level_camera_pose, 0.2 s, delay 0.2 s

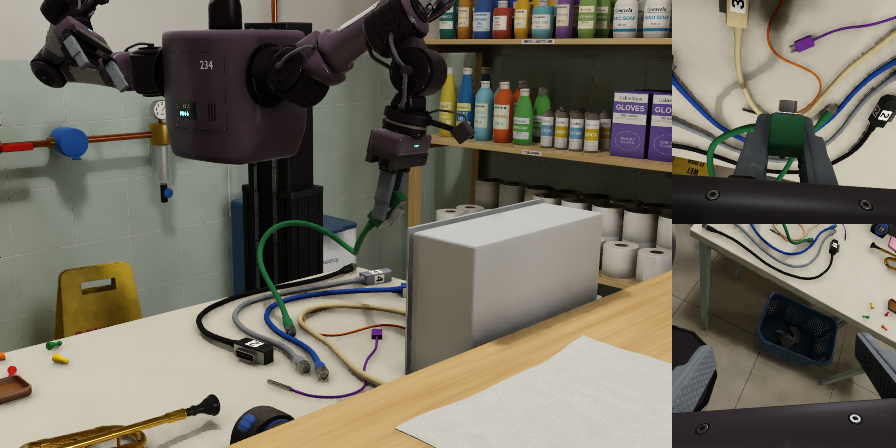R -459 60 1601, 53 65 -55, -37 -40 -84, 110. L 72 243 1164, -22 97 5, -50 -7 -86, 19. Camera 428, 0 22 98, 100 0 0
R385515650553565445463460416110 L518561541478597505450493414019

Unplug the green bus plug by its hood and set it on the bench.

L518569554455589509463490408000
